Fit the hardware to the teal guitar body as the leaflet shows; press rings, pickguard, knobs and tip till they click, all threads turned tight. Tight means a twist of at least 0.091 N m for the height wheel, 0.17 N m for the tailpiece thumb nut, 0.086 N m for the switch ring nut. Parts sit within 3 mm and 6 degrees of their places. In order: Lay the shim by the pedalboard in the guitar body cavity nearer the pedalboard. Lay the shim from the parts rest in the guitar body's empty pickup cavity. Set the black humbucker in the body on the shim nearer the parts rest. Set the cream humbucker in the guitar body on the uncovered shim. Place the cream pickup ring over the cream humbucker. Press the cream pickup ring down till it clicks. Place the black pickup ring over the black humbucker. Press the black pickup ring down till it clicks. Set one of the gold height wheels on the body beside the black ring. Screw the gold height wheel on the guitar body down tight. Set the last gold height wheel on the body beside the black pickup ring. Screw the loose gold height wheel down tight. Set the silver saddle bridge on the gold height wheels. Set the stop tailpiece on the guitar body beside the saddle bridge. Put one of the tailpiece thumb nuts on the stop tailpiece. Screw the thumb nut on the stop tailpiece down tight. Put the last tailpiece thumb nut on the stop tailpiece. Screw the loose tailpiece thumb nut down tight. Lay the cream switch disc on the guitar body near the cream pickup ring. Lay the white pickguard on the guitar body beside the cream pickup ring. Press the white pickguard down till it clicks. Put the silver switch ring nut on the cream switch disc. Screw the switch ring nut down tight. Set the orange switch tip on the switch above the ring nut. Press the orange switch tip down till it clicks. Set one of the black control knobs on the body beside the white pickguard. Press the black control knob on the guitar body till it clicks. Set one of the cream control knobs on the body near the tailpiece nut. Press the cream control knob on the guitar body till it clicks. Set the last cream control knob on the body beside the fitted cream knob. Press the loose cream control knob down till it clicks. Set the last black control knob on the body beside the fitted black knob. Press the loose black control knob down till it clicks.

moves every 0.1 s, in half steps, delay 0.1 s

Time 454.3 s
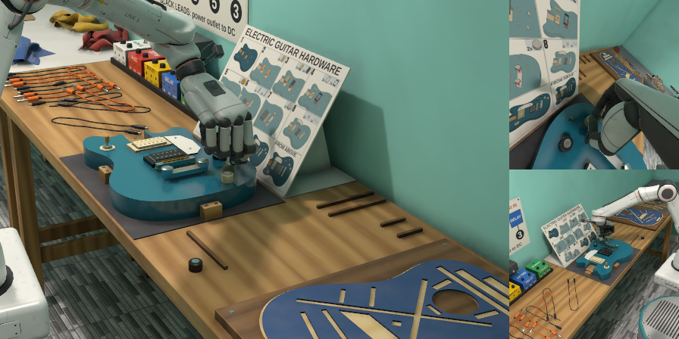C524 R488663624503600498572496430000t525551655i526581657m509562605r486557594l470555585e403560569

Rt500499500i500499500m500500501r500500501l501500500
Rt500502499i500498499m500500499r500500499l500500499
Rt499498502i499505502m500500503r500500502l500500502
hold
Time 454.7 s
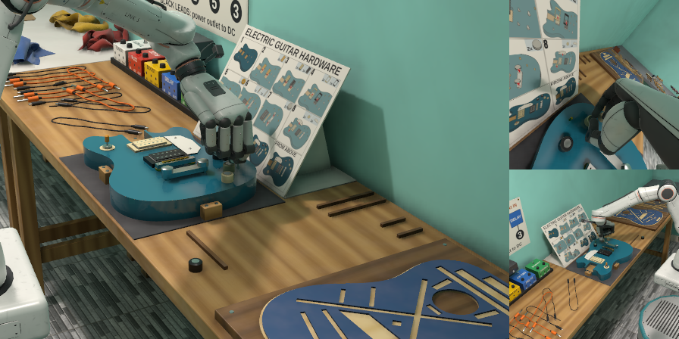C524 R488663624503600498572496430000t525554653i526577655m509562603r486557592l470555583e403560569

hold
R498502498
R498508498
R500512498
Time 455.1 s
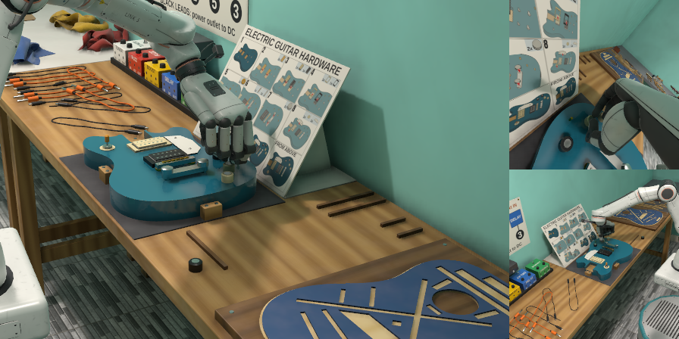C524 R488664624503600498572496430000t524553654i526581656m509562606r486557594l470555585e403560569

R501512496
R499516496
R499522496500500502500i500501502
R499526496i499502502
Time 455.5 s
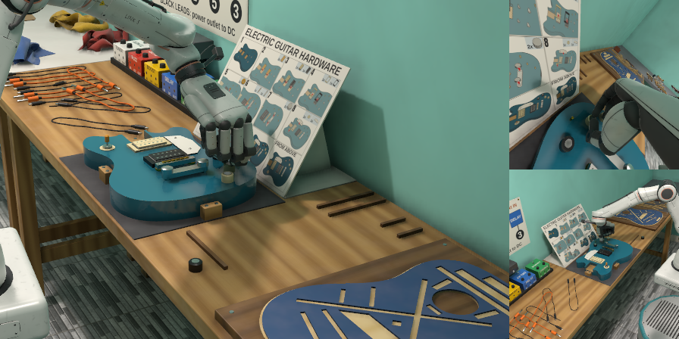C524 R489665624504600498572496430000t524553653i526580655m509562606r486557594l470555585e404560569

R498530498t501502500i500498500m500500498r500500498l500500499
R498536498t502506499i501495499m500499495r500500496l501500496
R499538496t503511497i502491497r500500496
R499538494t504516495i502487495m500500495r500500496l501501496
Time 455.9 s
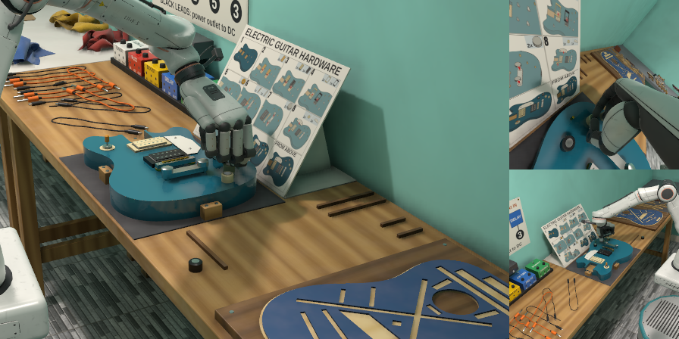C524 R488665625504600499572496430000t523555651i527577652m509561602r486557591l470555582e404560569

R501538494i501491497m500500495r500500496l501501496
R503538492t504512498i501494499m500500495r500501496
Rt504510499i501495500m500500496r500501496l500501497
Rt503509499i500496500m500500496r500501496l500501497
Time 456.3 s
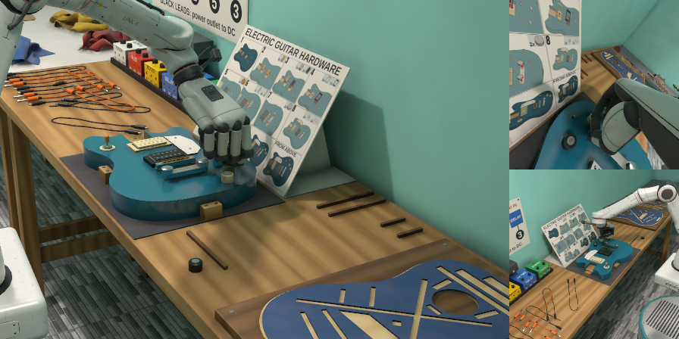C524 R488666625505600499572496430000t523557649i528573650m509561596r486557586l471557577e403560569

Rt503508499m500500496r499501496l500501497
Rt503508500i500497501m500501496r499501497l500501497
R502532490t503507500i500498501r499502498
R502520490m500502498r500502498l500501498
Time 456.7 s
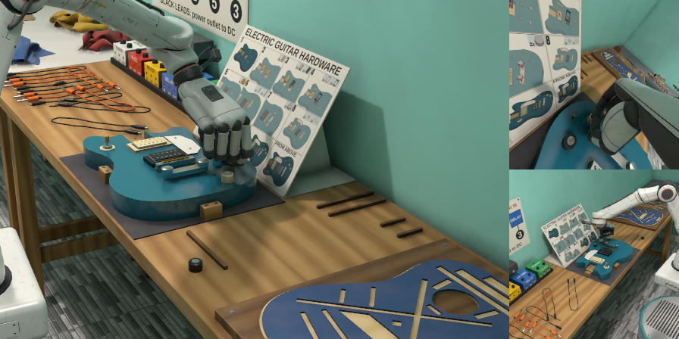C524 R488666625505600499572496431000t523557649i528573650m510562591r486558581l470558574e403560569

R502504490l500501499
R502484490t503506500i500499501r500502499
R502472486500502502500t502504500i500500501m500500501r499501500l500500501
R498466479500504500500t501494502i499507502m500498504r500498503l502497503
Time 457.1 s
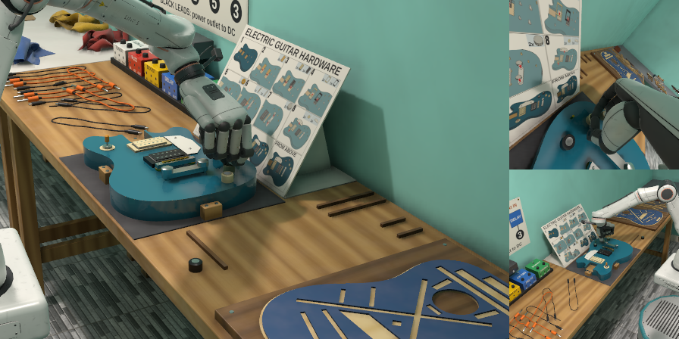C524 R488664624503600498572496430000t524558652i527575653m510563590r486561580l469559572e403560568

R492472456500508500500t500485503i497516503m499500508r500497509l501498506
R485480422500514500500t500482503i497517503m499499509r500498512l501498507
R480486395500518500500r500499509l500499505
R478490384498520500500t500494500m500500503r500500505
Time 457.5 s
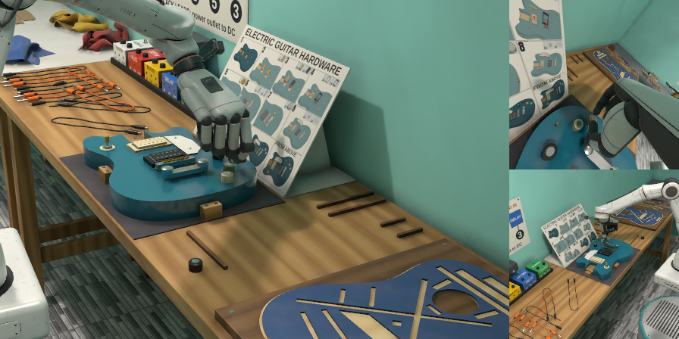C524 R486659612503600498566496425013t524542655i524591657m509562599r486557591l470556580e398555559

R477494378498522500500m500500503r500500502l500500502
R477498378496522499500m500500503l501500502
R477500376496522501500m500500503l501500503
R479504378496522501500m500500503
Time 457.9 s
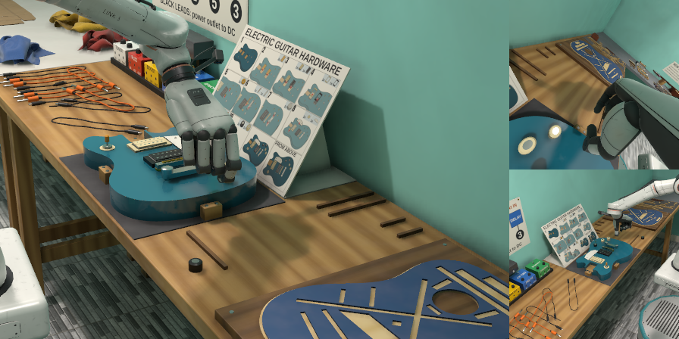C524 R481658586503600497554496416017t524539655i524594657m509562602r486557594l470556582e390551546

R479510378496522499500
R477516376496524499500m500500502
R479524387496522501500
R481536399496520501500
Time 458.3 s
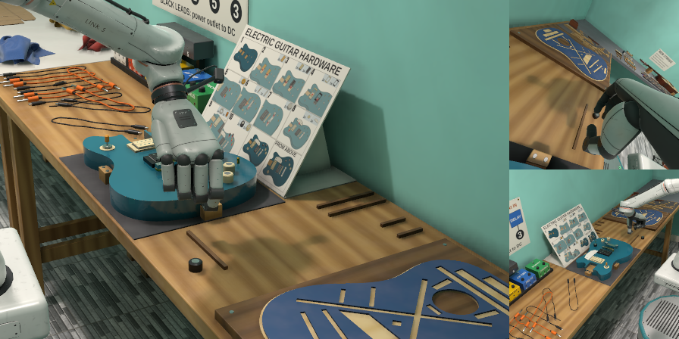C524 R477660560503600497539496408017t524539655i524594657m509561605r486557594l470556584e383549538

R486548420496516499500
R490554452496512499500
R496548475496508499500
R500534490
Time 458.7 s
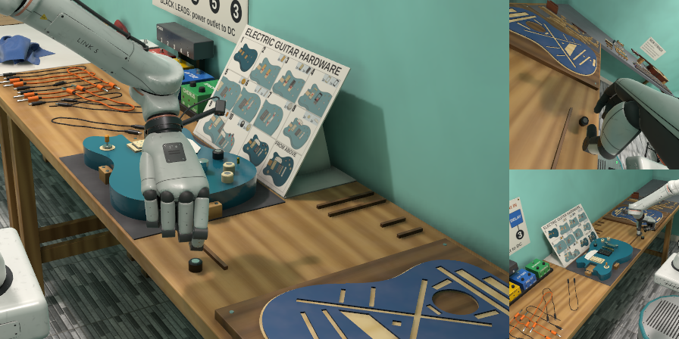C524 R474671546502600495529495404017t524539655i524594657m509561605r486557594l470556584e385550538

R498518498
R500508500
hold
hold
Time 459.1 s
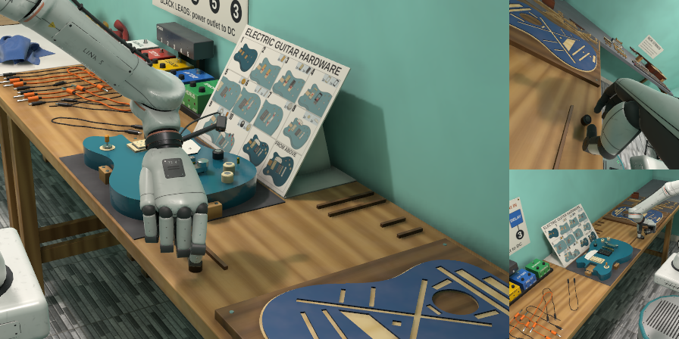C524 R474674545502600494528494404017t524539655i524594657m509561605r486557594l470556584e387550540

hold
hold
hold
R500500500
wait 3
R500502500
R504506501
R504508501500502500500
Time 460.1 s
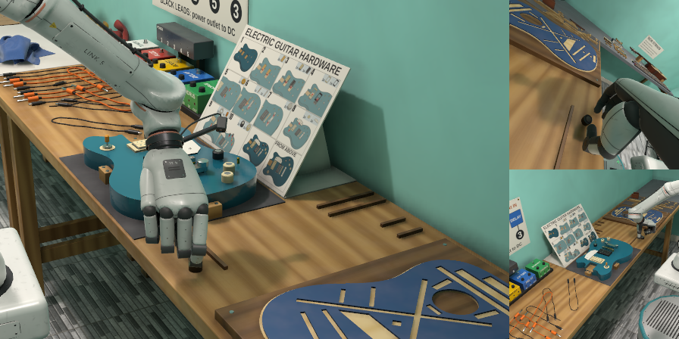C524 R474675546502600494529494404017t524539655i524594657m509561605r486557594l470556584e388550540

R504510501
R502510500
R502510500
R502510498
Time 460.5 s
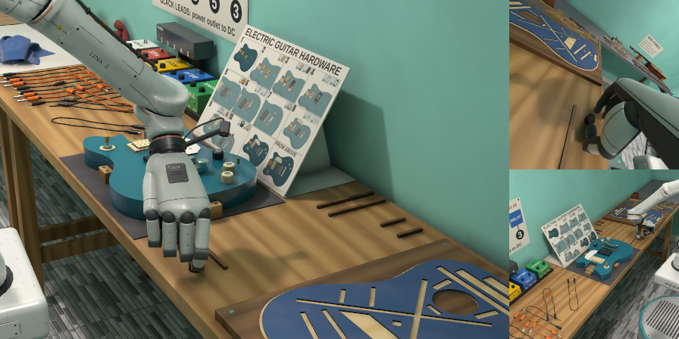C524 R475677546502600494528494404017t524539655i524594657m509561605r486557594l470556584e390550541

R502512498
R502510500
R502510500
R502510500
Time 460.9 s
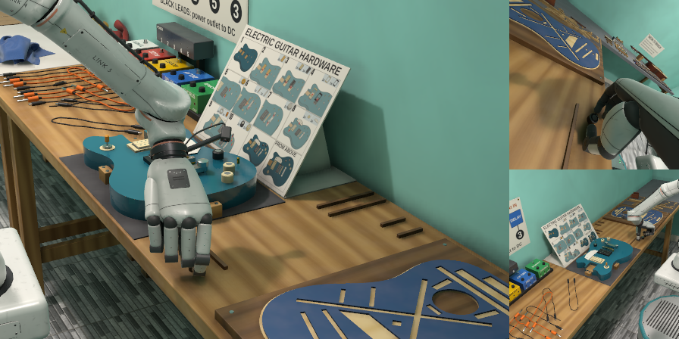C524 R476680546502600494528494404017t524539655i524594657m509561605r486557594l470556584e392551542

R500510498
R498510500
R498498498
hold
